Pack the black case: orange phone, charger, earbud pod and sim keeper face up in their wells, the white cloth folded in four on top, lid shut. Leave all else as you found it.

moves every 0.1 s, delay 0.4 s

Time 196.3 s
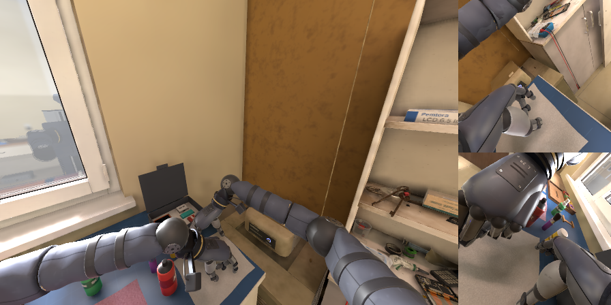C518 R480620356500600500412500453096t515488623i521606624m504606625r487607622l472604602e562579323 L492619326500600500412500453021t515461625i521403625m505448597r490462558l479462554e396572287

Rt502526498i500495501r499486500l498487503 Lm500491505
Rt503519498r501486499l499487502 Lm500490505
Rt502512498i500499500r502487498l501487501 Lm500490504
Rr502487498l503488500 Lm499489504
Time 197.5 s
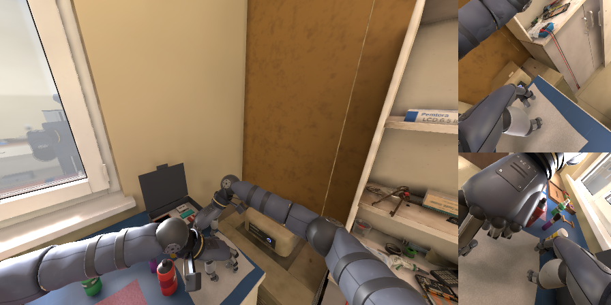C518 R480620356500600500412500453046t515539624i521600625m504600625r487557619l473559611e562579323 L492620326500600500412500453036t515461625i521403625m504417616r490462558l479462554e396572287

R501516500r502491492l504491494 L500515500m500497502
R500508500r502491491l505491494 L500509500m500497502
Rr501492491l504492494 Lm500497502
R500504500t500501500r501493491l503494494 Lt501497498m500497502
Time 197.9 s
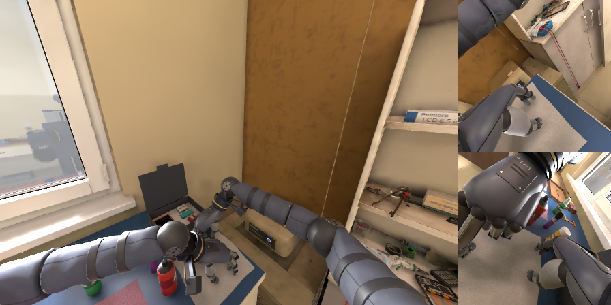C518 R480624356500600500412500453046t515539624i521600625m504600625r489541609l478544605e562581323 L493624326500600500412500453039t515461625i521403625m504411620r490462558l479462554e396575287

Rt501503499r500493490 Lt502498499m500496502
Rt501506498i500496500m500495500r500494490l503499497 Lt502498498m500496501
Rt502506497i500488502m500486500r500496492l503499497 Lt503495498m500496501
Ri501486502m499489502r500498493l503499497 L500504500499500500500t504493497m500496501
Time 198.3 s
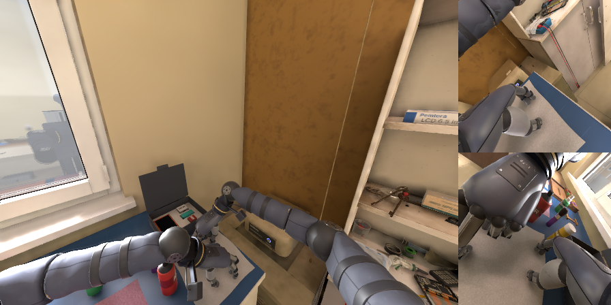C518 R480626357500600501412500453046t515539624i521600625m504600625r491531599l481534599e562582323 L493626327500600501412500453040t514461624i521403625m504408622r490462558l479462554e396576287

Rt500501500i503486501m499489501r500499495l503500497 Lt505488496e500497501
Rt499497502i502486501m499489501r500500495l503500497 L501503501t501495499m500497501
R504504502t499496502i501486500m499488500r500500495l503500497 Lt498503502
Rt499496502i500486500m500489500r500500495l503500497 Lt497507503m500496501
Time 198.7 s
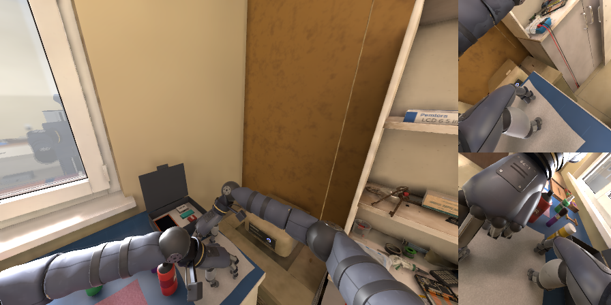C518 R480626356500600500412500453038t516543623i521595626m504598625r492524588l481530593e562582323 L493626326500600501412500453043t515461623i521403625m504403624r490462558l479462554e397576287

Ri500486499m500489500r500500495l503500497 Lt498506503m500495501
Ri500486499m500490500r500501496l503500497 Lt498504502m500494501
Rt500499500i499487499m500490499r500501496l503500497 Lm500492500
R503505502i499488499m501490499r500501496l503500497 Lt498503500m500490499
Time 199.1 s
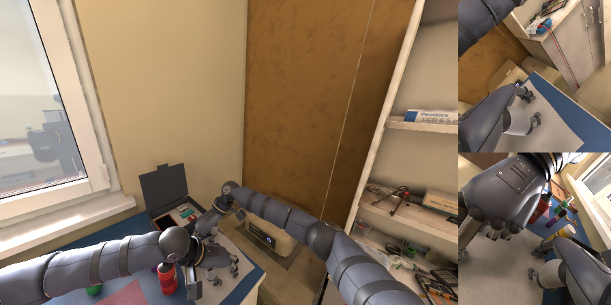C518 R480626356499600500412499453029t516542623i523585627m503587626r492524582l482528589e562582323 L493626326500600500412501453035t518453621i521403625m504403625r490462558l479462554e397575287

Ri499488499m501490499r499501496l502500497 Lt498503499m500489499
Ri499488499m501490499r499501496l502500497 Lt498505500m500497500
Ri499488499m500490498r499502497l502500497 Lt499502499m500499500
R503505502i499486498m500490497r500502497l503501496 Lt501499500m500501500
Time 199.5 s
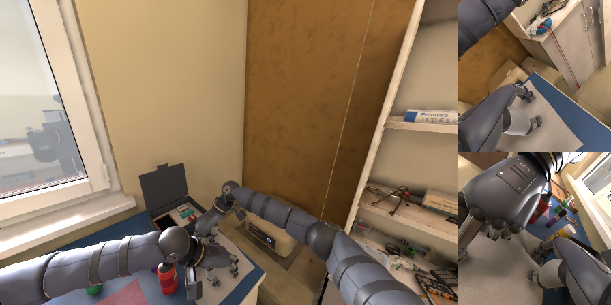C518 R480626356499600500412499453021t515540625i523578627m503573626r492525577l482527585e562582323 L493626327501600501412501453040t516458624i521403625m504403625r490462558l479462554e396575287

Rm500490497r500502497 Lt502497500
Ri499487497m501490496r500502497l502501496 L500503500t501498501i500506500m500505501
Ri499488497r499502497l502500496 Lt501503501i500514501m500513500
Ri499489498r499502497l502500496 Lt501504501i502512501m499511501
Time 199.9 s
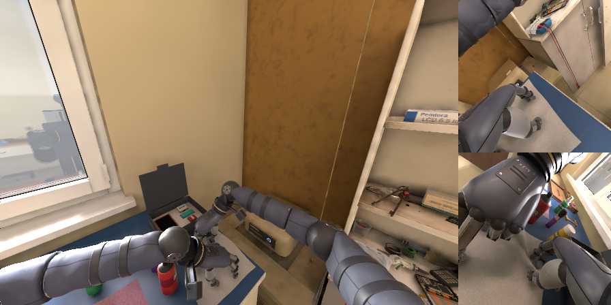C518 R480625356499600500412499453014t515539624i523575627m504561624r492526572l482526581e562582323 L493626327501600500412501453044t514461623i521403625m504399625r490462558l479462554e397575287

Ri499491498r499502497l502500496 Lt502500501i502512501m498511501
Rt499497501i499492498r500502497l502501496 Lt503495500i502512501m499510501
Rt499496501i499491497m500498499r500502497 Lt504491497i501512500m499510500
Rt498495501i500491497r500503497l501501497 Lt502493498i500512500m500510500
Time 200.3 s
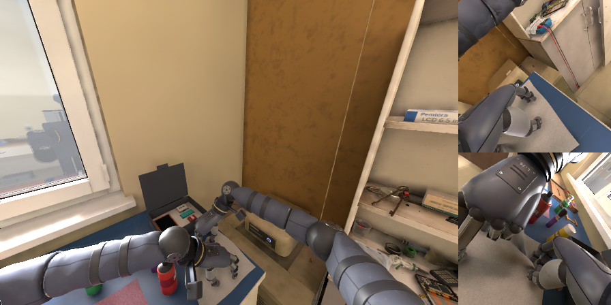C518 R480626356499600500412500453001t515540624i522563625m504550621r492529567l482527577e562582323 L493626326500600500412501453038t515460623i521410626m504403625r490462558l479462554e397575287

Ri500493498r499503498l501501497 Lt499501500i499512499m500510500
Rr499503498l501501497 Lt497505502m500509500
Rr499503498l501501497 Lt497506502i499512499m500510499
Rt498498501r499503498l501501497 Li500511499m501510499
